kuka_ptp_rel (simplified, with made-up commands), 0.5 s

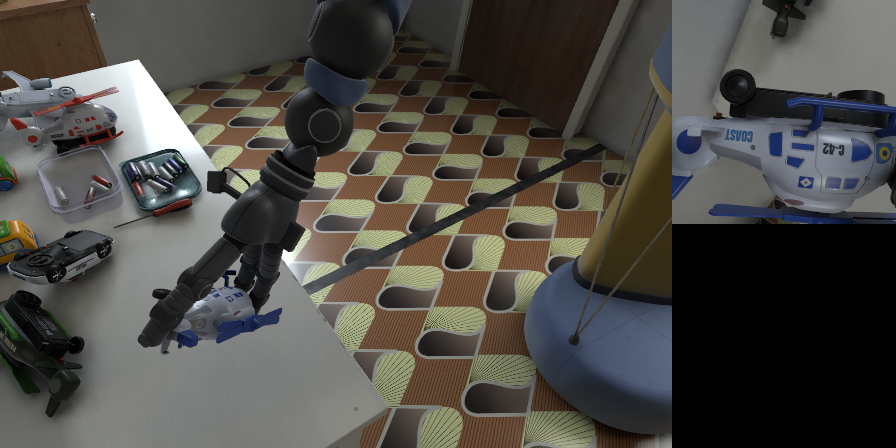R joints -12 120 -27 98 -18 -10 -56, 694 -940 894, 57 -39 -73, -74 16 -66, 152, tips 0 -98 173, 15 97 174, -15 93 176. Torso joints 561. Camera 982 -727 1378, -69 -14 -71, -22 98 2

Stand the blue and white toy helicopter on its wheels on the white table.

PTP_REL {A1 15.37, A2 -6.27, A3 -12.70, A4 -1.65, A5 11.12, A6 11.20, A7 11.76}
